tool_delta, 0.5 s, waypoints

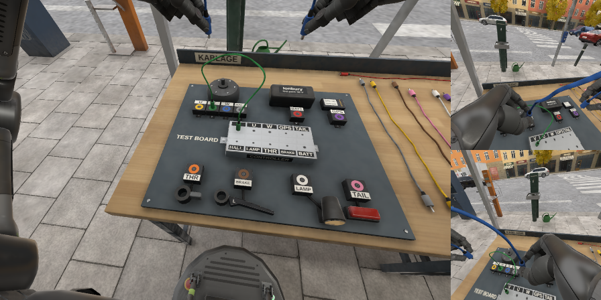R 140 112 335, -65 74 13, 19 -1 98, 1, tips 14 36 124, 16 59 126, 7 45 64, -10 43 57, -22 42 51. L -39 115 357, 67 74 -3, -5 1 -100, 1, tips 13 -36 125, 16 -59 126, 7 -45 63, -10 -43 56, -22 -42 51. Base. Camera 419, -1 82 58, 100 1 0

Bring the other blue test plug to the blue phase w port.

R493507499501501501499t503510497i501490497m500500499r500500500l501499500 L504494507499499500499t501490497i502510497m500500500r500500500l500500500 B500500499
